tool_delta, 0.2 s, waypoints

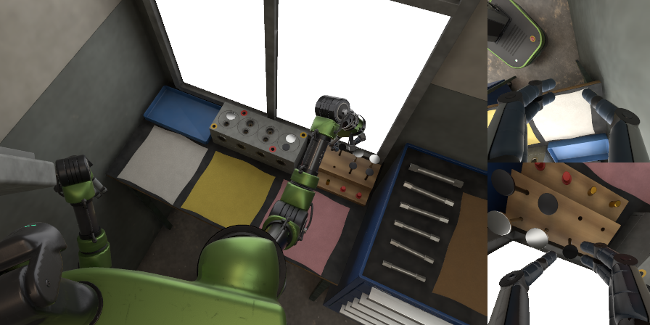R 256 1124 602, 0 100 0, -100 0 -6, 35, tips 0 -27 145, 12 26 147, -12 26 147. L -560 1083 463, 0 100 0, -69 0 72, 40, tips 0 29 146, 12 -28 147, -12 -28 147. Base. Camera 1247, -6 90 44, 100 7 0

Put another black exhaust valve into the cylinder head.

R501500507500500500501t500500500i500500500m500500500 L500500500500500500499t500500500i500500500m500500500 B500500500
